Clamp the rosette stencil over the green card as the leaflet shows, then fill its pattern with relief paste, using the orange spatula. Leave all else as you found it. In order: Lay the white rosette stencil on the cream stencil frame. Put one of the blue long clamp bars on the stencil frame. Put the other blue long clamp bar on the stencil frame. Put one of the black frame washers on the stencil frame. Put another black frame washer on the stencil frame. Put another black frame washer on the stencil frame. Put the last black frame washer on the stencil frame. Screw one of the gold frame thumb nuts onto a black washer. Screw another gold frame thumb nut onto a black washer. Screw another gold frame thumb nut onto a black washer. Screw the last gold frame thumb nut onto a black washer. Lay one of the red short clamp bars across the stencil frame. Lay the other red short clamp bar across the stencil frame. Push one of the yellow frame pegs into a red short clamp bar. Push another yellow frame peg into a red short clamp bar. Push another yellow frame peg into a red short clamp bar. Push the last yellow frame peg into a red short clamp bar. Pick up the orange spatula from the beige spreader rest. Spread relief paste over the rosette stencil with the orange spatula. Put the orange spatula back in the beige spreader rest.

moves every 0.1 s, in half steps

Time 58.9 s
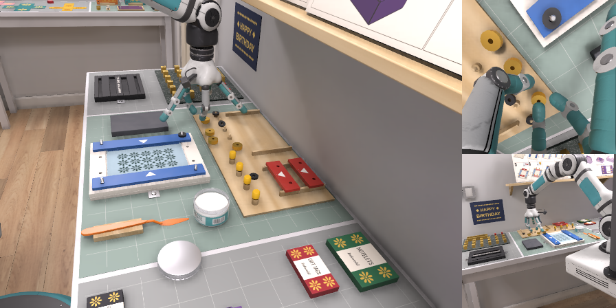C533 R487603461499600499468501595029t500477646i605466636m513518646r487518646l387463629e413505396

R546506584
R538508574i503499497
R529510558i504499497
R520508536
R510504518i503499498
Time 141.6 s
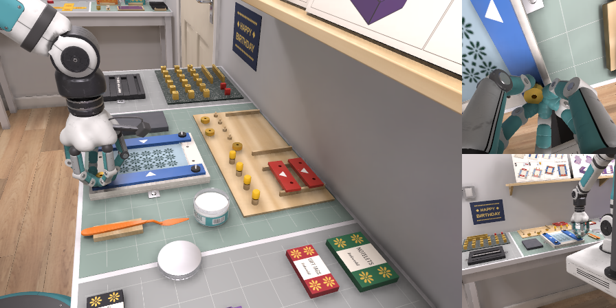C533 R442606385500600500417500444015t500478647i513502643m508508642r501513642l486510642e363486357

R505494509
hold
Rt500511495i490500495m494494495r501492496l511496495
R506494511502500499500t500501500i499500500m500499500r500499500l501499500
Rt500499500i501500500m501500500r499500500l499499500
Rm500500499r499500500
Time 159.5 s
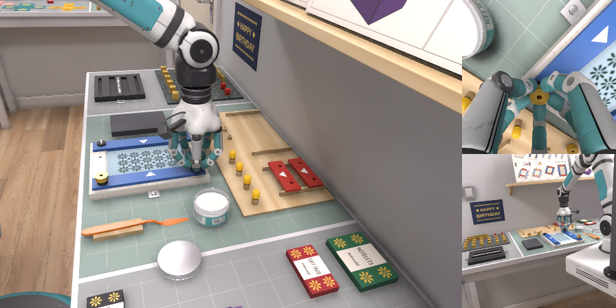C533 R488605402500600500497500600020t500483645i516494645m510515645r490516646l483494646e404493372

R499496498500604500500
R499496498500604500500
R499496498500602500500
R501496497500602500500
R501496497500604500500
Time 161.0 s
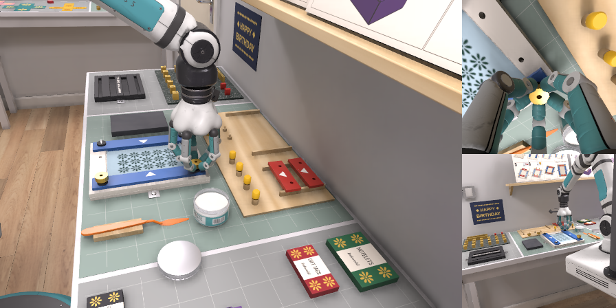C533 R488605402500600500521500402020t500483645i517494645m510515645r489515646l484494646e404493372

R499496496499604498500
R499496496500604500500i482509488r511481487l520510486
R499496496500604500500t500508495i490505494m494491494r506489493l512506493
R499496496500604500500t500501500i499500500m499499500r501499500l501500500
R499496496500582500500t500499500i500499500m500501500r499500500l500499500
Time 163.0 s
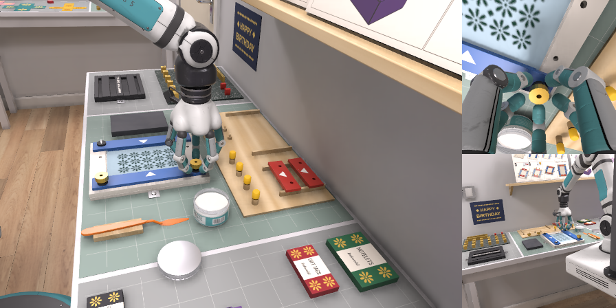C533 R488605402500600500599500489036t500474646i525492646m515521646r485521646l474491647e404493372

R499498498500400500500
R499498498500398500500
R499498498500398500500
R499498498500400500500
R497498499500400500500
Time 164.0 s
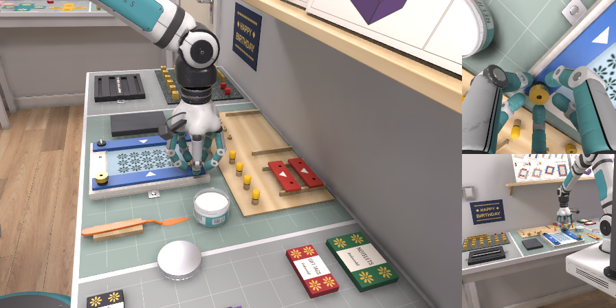C533 R488605402500600500476500597036t500474646i525492646m515521646r485521646l474491647e404493372

R497500499500398500500
R497500499500400500500
R499498498500400500500
R499498498500398500500t500501500i499500500m500499500r501499500l502501499
R499498498500398500500t500505500i496501500m498496500r502497500l505502499
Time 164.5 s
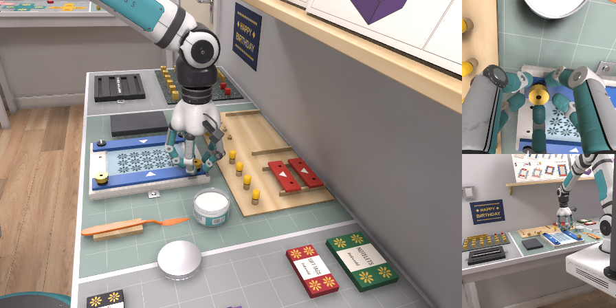C533 R488605402500600500407500536036t500474646i525492646m515521646r485521646l475492647e405493372

R497498499502404499500l505502500
R497498499502438499500t500505500i496502500m497496500r503497500l504501500
R499498498500476500500t500505500i496502500m497496500r503496500l504501500
Ri496502500m497497500l504501500
Rt500503498i495501497m497496497r503496497l506502497
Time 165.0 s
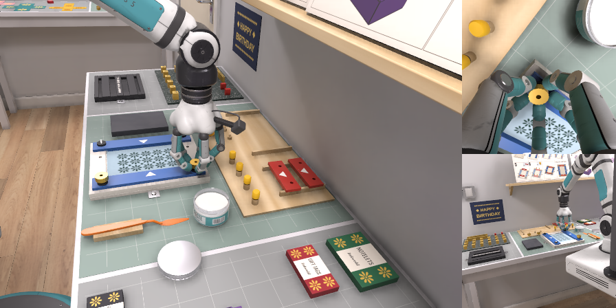C533 R488605402500600500401500489024t500481647i519494647m512516647r488516647l481494647e405493372

R497498499500506500500t500508495i489503493m493491493r507491493l512504493
R499498498500540500500t500510494i487504492m492489492r508488492l514505491
R499498498499582498500l514505492
R499496498499600498500t500510494i487504492m491489492r507488492l515504491
R499496498500602500500t500512493i485505491m490487490r508485490l517505490
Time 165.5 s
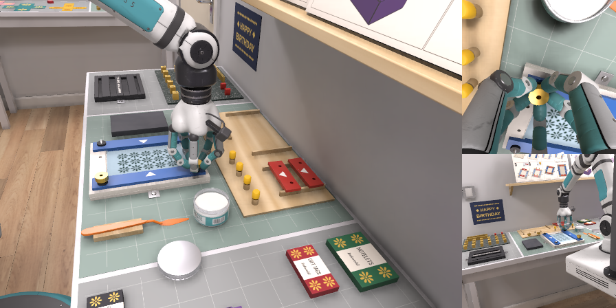C533 R488605402500600500408500538020t500482645i517495645m511514645r490515645l482494645e404493372

R499496498500604500500t500514492i482506489m488485489r510483489l520506488
R499496498500604500500r510483488l520506487
R499496498500604500500i482505489
R499496498500604500500
R499496498500604500500
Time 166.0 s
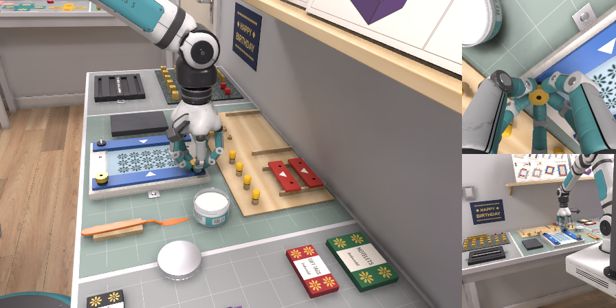C533 R488606402500600500481500598020t500482645i517495645m511514645r490515645l483494645e405493372

R499496498500604500500
R499494498500604500500
R499494498499604498500
R499496498499604498500
R499496498500604500500r509483489
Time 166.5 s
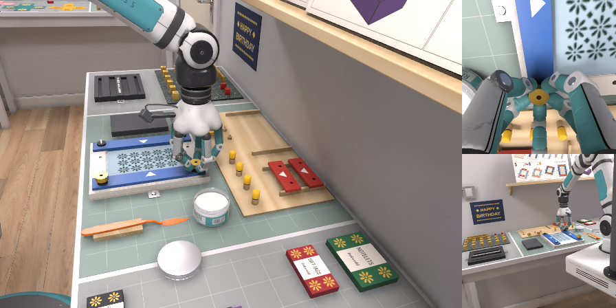C533 R488606402500600500572500570020t500482645i517495645m511514645r490515645l483494645e404493372

R499494496500604500500
R499494496500604500500
R499496498502604499500
R499494498502604499500
R499494496500604500500
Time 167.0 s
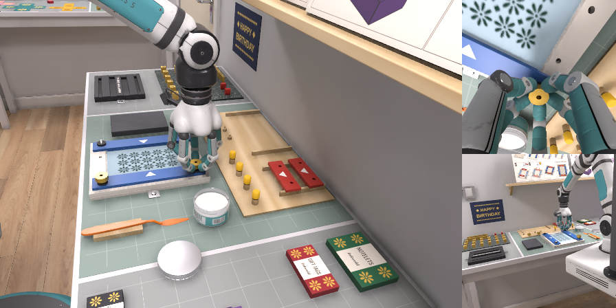C533 R488606402500600500598500478020t500482645i517495645m511514645r490515645l483494645e405493372

R499494498500604500500
R499494498500604500500
R499494498500604500500r508483489
R497494499500604500500
R497494499500604500500
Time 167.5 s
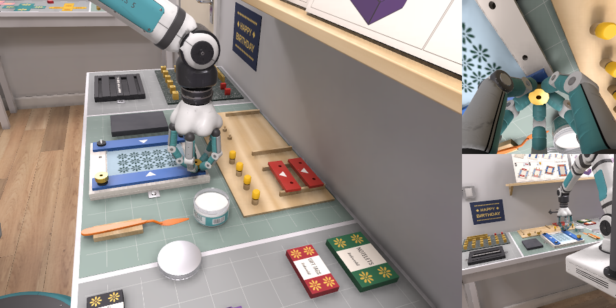C533 R488606402500600500536500407020t500482645i517495645m511514645r490515645l483494645e405493372

R497494499500604500500
R499494498500604500500
R499494498500604500500i483504490m489486489l519507488
R497494499500604500500t500507497i492502496m494493496r504492496l509503495
R497494499499604498500t500499500i500500501m500500501r501500500l501500500
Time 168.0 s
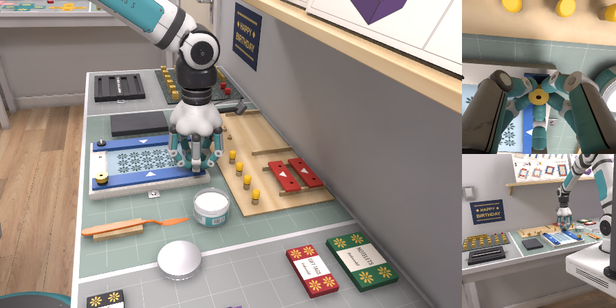C533 R488606402500600500441500419020t500482646i517495645m511514645r490515645l483494645e405493372

R499494498500556500500i501500500m500501500r500501500l499500500
R499496498500472500500m500500499
R499498498500416500500t500500499i500500499m500500499r499500499l500500499
R497498499500398500500t500499499i501499499m501501499r499501499l499500499
R497498499500396500500t500496499i503498499m503503499r498503499l497499499
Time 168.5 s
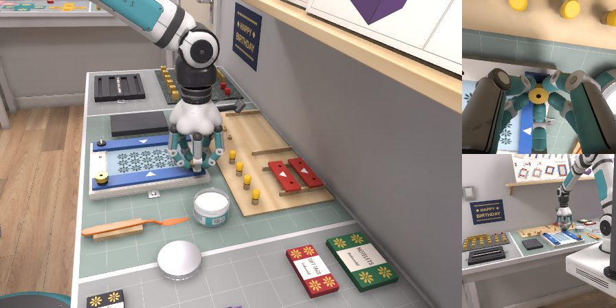C533 R488605402500600500464500407025t500479645i519495645m512516645r488517645l481493645e404493372

R497500499500396500500t500496500i503499500r498503500
R499500498500396500500t500498500m502502500r499501500
R499498498500396500500t500498501i502499501m501502501r499501501l498500501
R499498498500396500500t500498501i502499501m501502501r498502501l498500501
R499498498500396500500i503499501m501502501r498502501l498500501
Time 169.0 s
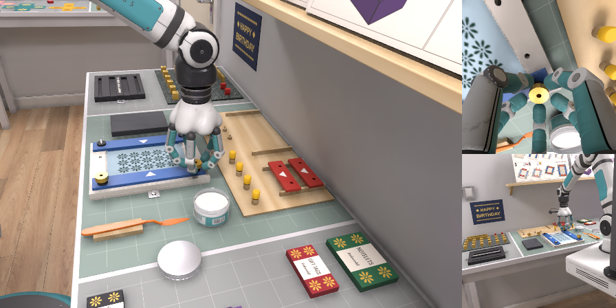C533 R488605402500600500558500419033t500475646i523493645m514519645r486520645l477492646e404493372

R499498498500396500500i502499501m501502501r498502501l498500501
R499498498500396500500t500499501r499501501
R497498499500396500500
R497500499500396500500
R499498498500396500500
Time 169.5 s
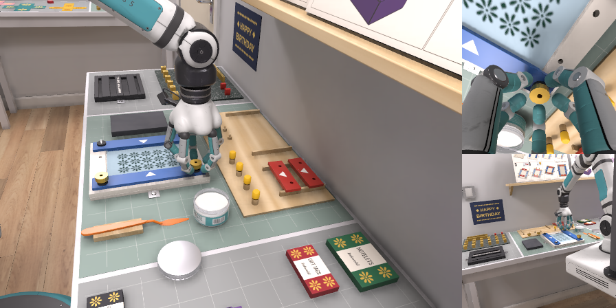C533 R488605402500600500600500504037t500474647i524492646m515521646r485521646l475492646e404493372

R499498498500396500500
R500498500500398500500
R500498500500398500500
R499498498500396500500
R497498499500396500500
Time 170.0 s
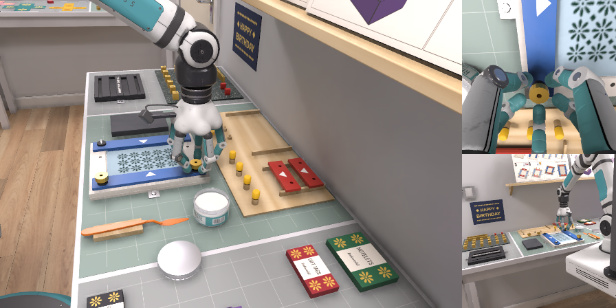C533 R488605402500600500552500586037t500474647i524492646m515521646r485521646l475492646e404493372

R497498499500396500500
R499500498500396500500
R499500498500396500500
R499498498500396500500
R499498498500396500500
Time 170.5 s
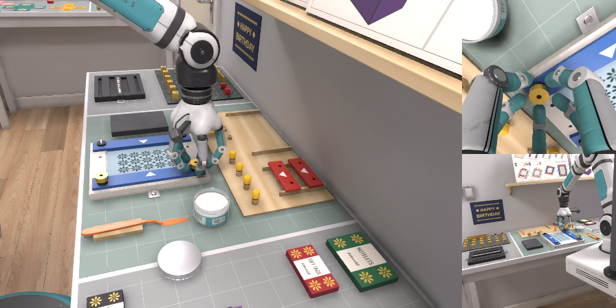C533 R488605402500600500457500590037t500474647i524492646m515521646r485521646l475492646e405493372

R499498498500396500500
R497498499500396500500
R497498499500398500500t500503499i499500500m499499500r501498500l502500500
R499498498500398500500t500506499i496501500m498497500r502496500l504501500
R499498498502406499500t500505500r503496500l504501500
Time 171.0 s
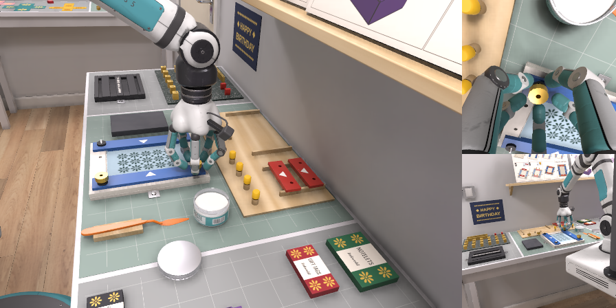C533 R488605402500600499401500514033t500476646i523492646m515520646r485520646l477492647e405493372

R499498498502444499500t500504500i496501500m498497500r503496500l505501500
R499498498500482500500t500504500i496501500m498497500r503496500l505501500
Rt500503500i496501500m498497500
Rt500500499i500501500m500501500r501499499l501501499
R497500499500510500500t500506497i492503496m495494496r506492495l510503495
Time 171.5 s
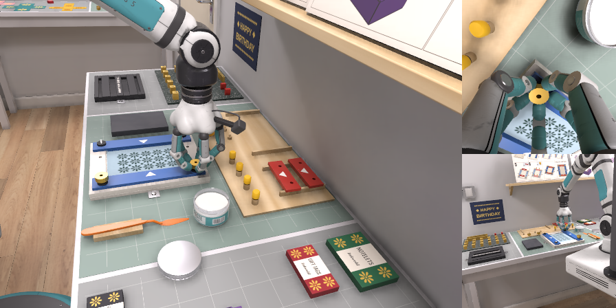C533 R488605402500600500401500489024t500480647i519494646m512516646r488516647l481494647e405493372

R497500499500548500500t500512493i484505490m490487491r511485489l517506489
R499498498500586500500t500511494i486505491m491488492r509486491l516505491
R499498498500602500500t500511494i486505491l516504490
R499496498499604498500t500513493i483507490m489486490r510483489l520504489
R499496498499604498500t500515492i481507488m488485488r512482487l522505487
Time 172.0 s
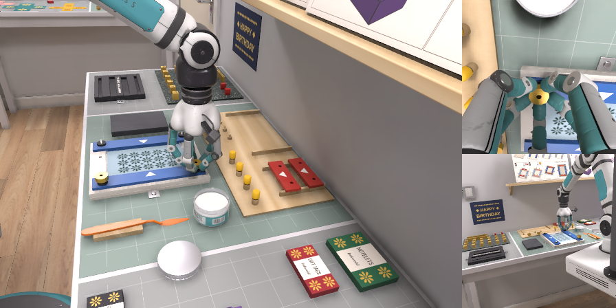C533 R488605402500600500419500559020t500482645i517494645m511514645r490515645l483495646e405493372

R499496498500604500500
R499496498500604500500r512482487
R499496498500604500500m487485489
R499496498500604500500
R499496498500604500500
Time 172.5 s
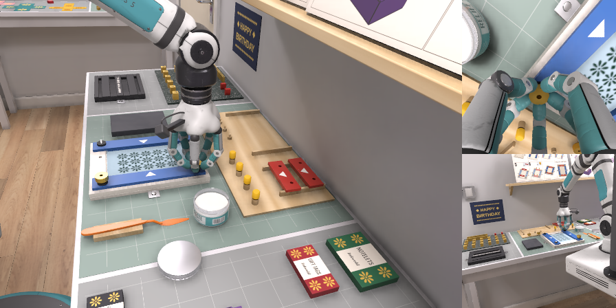C533 R488605402500600500505500600020t500483645i517494645m511514645r490515645l483495646e405493372

R499496498500604500500
R499496498500604500500r511481487l522504487
R499496498500604500500
R499496498500604500500
R499496498500604500500
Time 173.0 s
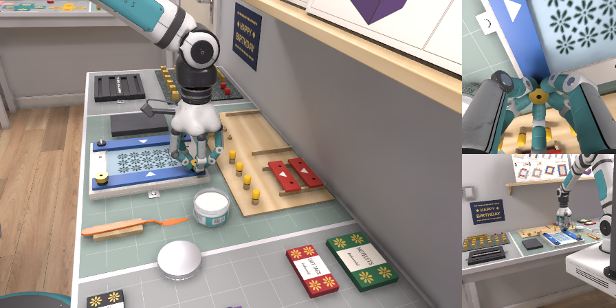C533 R488605402500600500586500551020t500482646i517494645m511514645r490515645l483495646e405493372

R499496498500604500500
R499496498500604500500i482507488m486486488l522504486
R499496496499604498500
R499496496499604498500
R499496496502602499500
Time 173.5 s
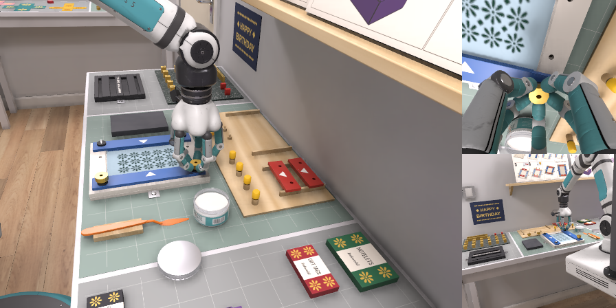C533 R488605402500600499590500456020t500482646i517495645m510515645r489514645l483494646e405493372

R499496496502604499500
R499496498500604500500
R499496498500604500500
R497496497500604500500
R497496497500604500500
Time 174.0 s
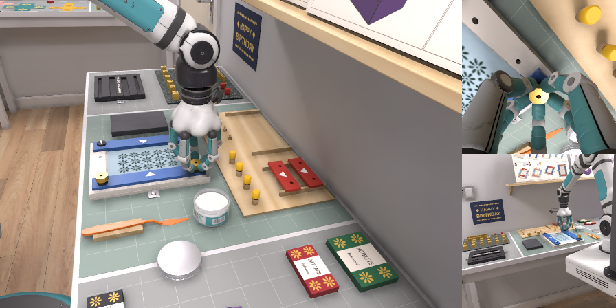C533 R488605402500600500513500401020t500482646i517495645m510515645r489514645l483494646e405493372

R499496498500604500500
R497496499500604500500t500513493i484505491m490487491r510485490l519504489
R497496499500604500500t500506497i493502497m496494497r505494496l508502496
R499496498500602500500t500499500i501500500m499500500r500499500l500499500
R499496498498560501500m500501500r499500500l500499500
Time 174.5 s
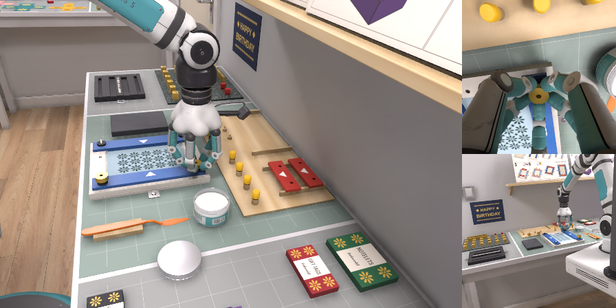C533 R488605402500600500424500434022t500481646i517494646m511515645r489515646l482494646e405493372

R499500498500504500500r499500499l500500499
R499500498500452500500t500500499i501500499m500501499l500500499
R497500499500418500500t500498499i502499499m501502499r499501499l499499499
R497500499500402500500t500494500i505498500m503505500r497505500l495498500
R499498498500400500500i506498501m504505501r497506500l494498500
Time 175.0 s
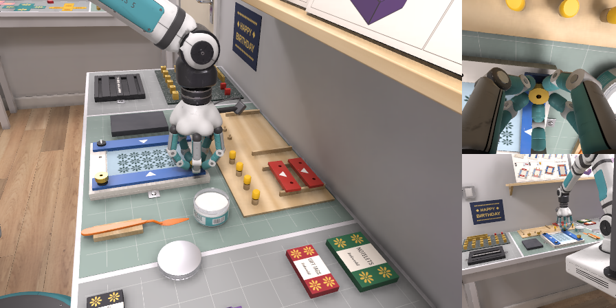C533 R488606402500600500461500408028t500478646i520493645m512518645r487517645l479493646e405493372

R499498498500398500500t500496501i505498502r498504501l495499501
R499498498500398500500m502502501r499502501
R497498499502400499500m501501501
R497498499502400499500
R499498498500398500500
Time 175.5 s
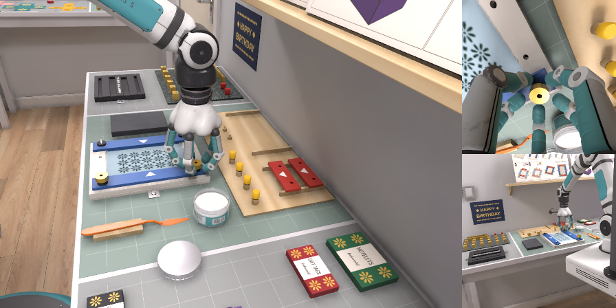C533 R488605402500600500553500415037t500474646i525492647m516522646r484521646l475492647e404493372

R500498500500398500500
R500500500500400500500
R499500498500400500500
R499498498500398500500
R499498498500398500500
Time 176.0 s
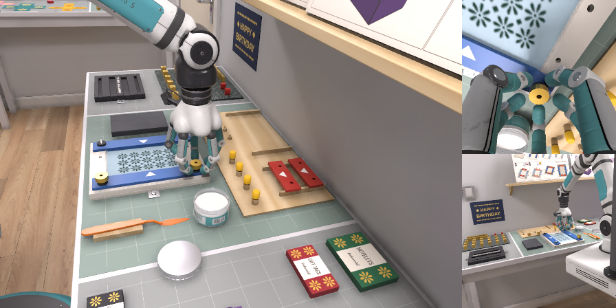C533 R488606402500600500600500496037t500474646i525492647m516522646r484521646l475492647e405493372

R499498498500398500500
R499498498500400500500
R499498498500400500500
R497498499500398500500
R497498499500398500500
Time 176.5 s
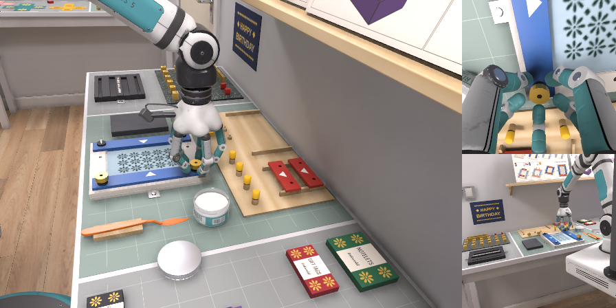C533 R488606402500600500560500580037t500474646i525492647m516522646r484521646l475492647e405493372

R499498498500400500500
R499498498500400500500
R499498498500398500500
R497498499500398500500
R497500499500400500500
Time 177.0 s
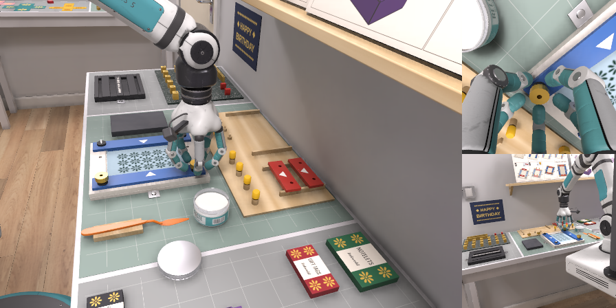C533 R488605402500600500469500595037t500474646i525492647m516522646r484521646l475492647e405493372

R500500500500400500500
R500498500500398500500
R499498498500398500500
R497498499500398500500t500503500i497501500m499498500r502498500l503501500
R499498498500400500500t500506500i494502500m497495500r504495500l506502500
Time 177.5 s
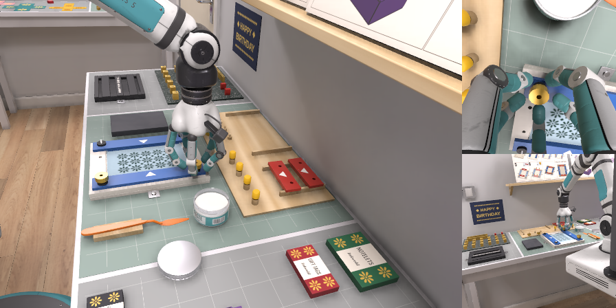C533 R488606402500600500404500528036t500474647i525492647m516521646r485521646l475492647e405493372

R499498498502416499500t500507500i491503500m495493500r505493500l509503500
R499498498502454499500i495502500m497496500r503496500l505502500
Rt500505500i495502500m497496500r503496500l505502500
Rt500502499i496501498m498498498r502497498l504502498
Rt500508495i487504492m493490493r508490493l513504492
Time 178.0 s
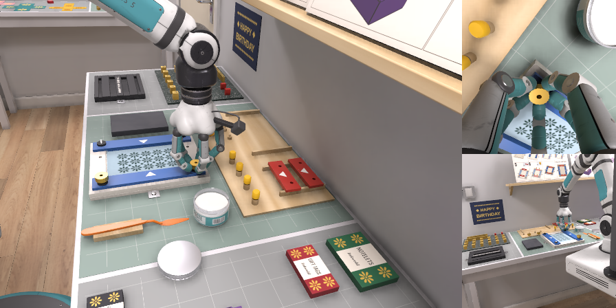C533 R488605402500600500401500489023t500481647i518494647m512516647r488516647l481494648e405493372

R497500499500516500500t500511493i483505489m490486490r511485489l518506489
R497498499500556500500
R499496498500590500500i485506491r509487492l516505491
R499496498500602500500t500511494i484507490m490487491r509486491l517505490
R499496498500602500500t500512493i482508489m488485490r510484489l520505488
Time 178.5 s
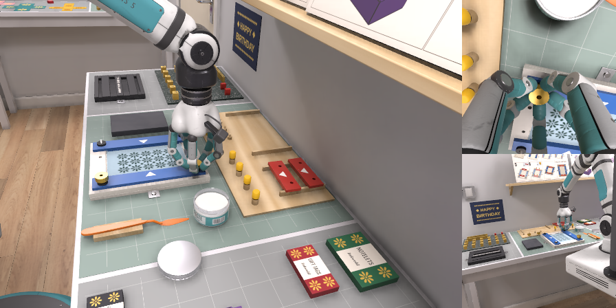C533 R488606402500600500411500545020t500482646i517494646m511515645r490515646l482495646e405493372

R499496498500602500500t500514492i480508487m487484488r512482487l522506486
R499496498500602500500t500515492i479509486m487483487r512481486l523506485
R499496498500602500500
R499496498500604500500t500514492
R499496498500604500500
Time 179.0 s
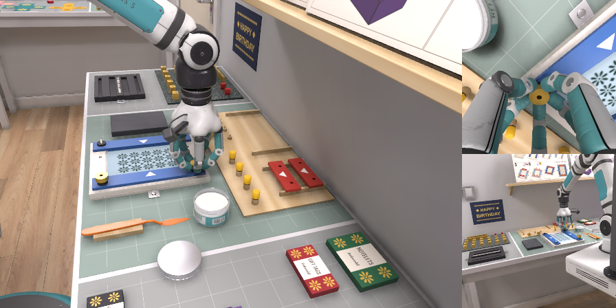C533 R488606402500600500488500599020t500483646i517494646m511515646r490515646l483494646e405493372

R499496498500602500500
R499496498500602500500
R499496498500602500500
R499496498500602500500
R499496498500604500500
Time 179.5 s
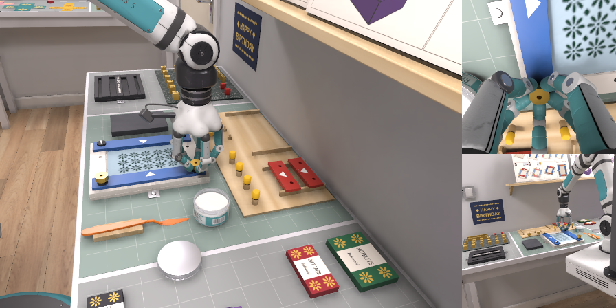C533 R488606402500600500575500566020t500483646i517494646m511515645r490515646l483494646e405493372

R499496498500604500500
R499496498500602500500
R499496498500602500500
R499496498500602500500
R499496498499604498500
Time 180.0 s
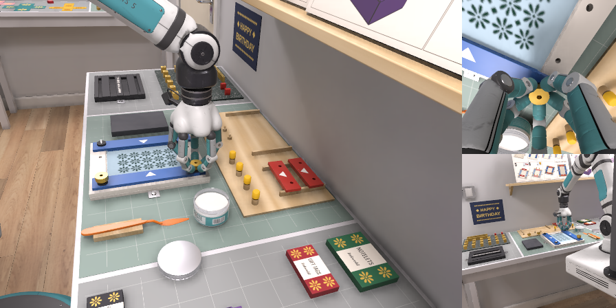C533 R488606402499600500597500475020t500483646i517494646m511515645r490515646l483494646e405493372

R499496498499604498500t500513492i480510487m488484488r510482488l521506487
R499496498500602500500t500514492m488484488
R499496498500602500500t500510495i485510491m490488492r506485492l516504491
R499496498500604500500t500510494i485510490m489488491r506484491
R499496498500604500500t500512493i482512488m487487490r507482489l519503489
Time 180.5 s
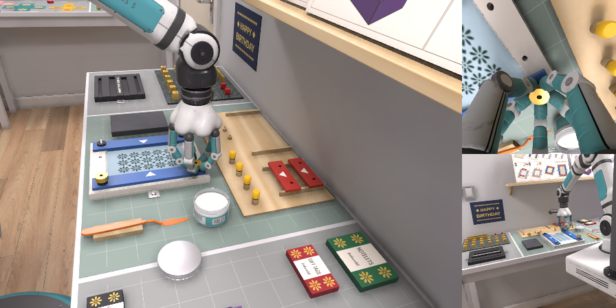C533 R488606402500600500533500406020t500482646i516492646m513513645r492516646l483496646e405493372

R499496498500604500500t500514492i481514486m484486488r507479487l522502487
R499496496499604498500t500515491i480515485m483486487r507477486l523501486
R499496496499604498500i481516485m482488487r504475486l524498486
R497496499500604500500i483516486m480492489r503475486l525494486
R497494499500604500500i483518486m478494489r503475486l526491486
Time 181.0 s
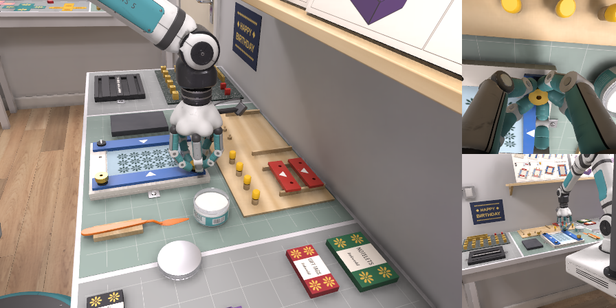C533 R488606402500600500441500419019t500483645i514491645m516508644r494517645l482501645e405493372

R497494497500590500500i484519486m477495489r502474486l526489486
R497496497500550500500i484520486m476496489l526487486
R497496499i485521487m475497489r501473486
Rt501514492i486520487r500472485l525502484
R493496504500502500500t501514492i487512490m480495490r502471484l512517491
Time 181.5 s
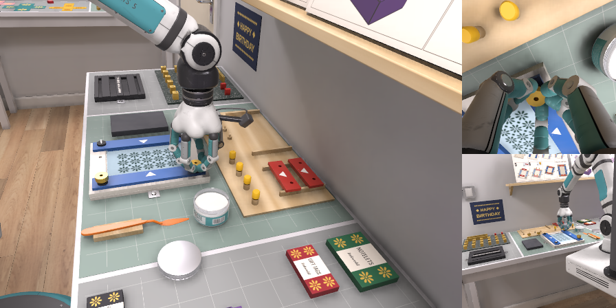C533 R489606401500600500414500449018t500483645i513503643m508512644r492517646l491482643e405493372

Ri489502493m485492490l513521489
Rt500509495i493500497m492494495r505483491l510509494
Rt500501499i499500499m498499499r500497499l502501499
Rt500499500i500500499m499500500r499500500l500499500
R495498504i500500499m499501500r498500500
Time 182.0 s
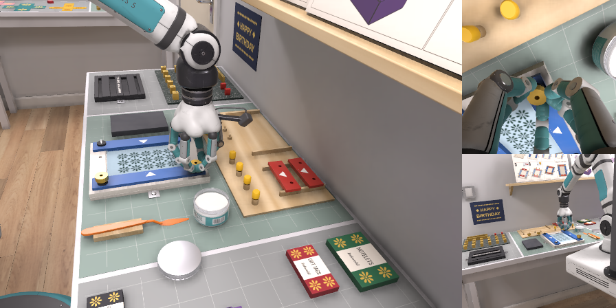C533 R489606402500600500414500450022t500481646i516504643m511513645r492519646l491482643e405493372

Rt500500499m498501499r498500500l499500500
Rt500499500i499500499m498501499r498500500l498500500
Rt500496500i502499499m499503499r496502500l495499500
Rt500495501i507494501m502506500r494503500l491501501
Rt500495500i509493502m504506500r495502500l489506502
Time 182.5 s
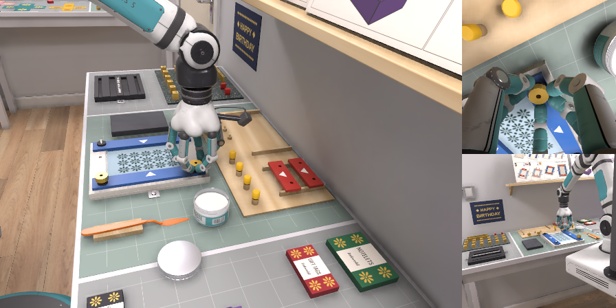C533 R488606402500600500413500450031t500477646i521500644m512518645r487521646l483482644e405493372

Rt500496500i508489502m504505501l491507502
Rt500498500i503493502m503502501l494507502
Rl496505501
R499496498t500501501i499499501m500499501r500499500l499504501
R499492498t500501500i499500499m499499499r501497499l502502499
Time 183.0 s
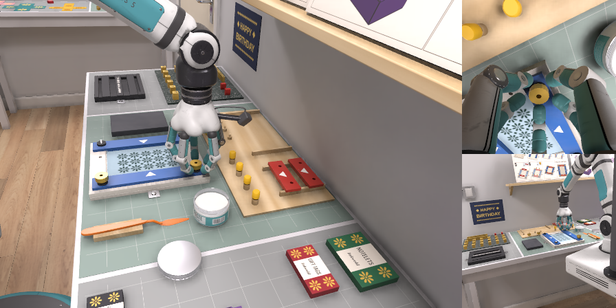C533 R488605402500600500414500450036t500474646i525492646m515521646r485521646l475492647e405493372

R497484499t500506497i492502496m495493496r506491496l509504496
R497474499t500501500i499500500m500499500r500499500l501500500
R500466500t500503499i496501499m498496499r502497498l504502498
R504462505500496500500t500508497i490503496m494491496r506492495l510503495
R509466516500490500500t500498501i502500502m501502502r498503502l497499502
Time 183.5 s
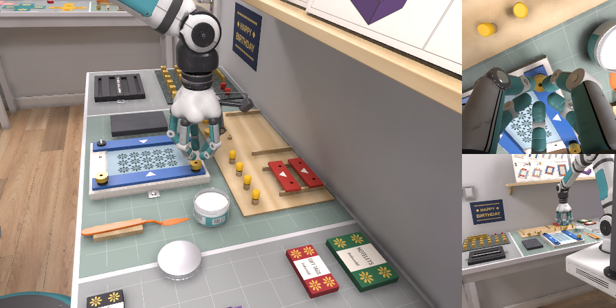C533 R489597403500600500415500448018t500482644i517494643m510514643r490513642l485495642e402492371

R515476535500482500500
R519488555500474500500
R514498571500468500500i503499501m502503501
R501502584502464499500
R484500589502464499500
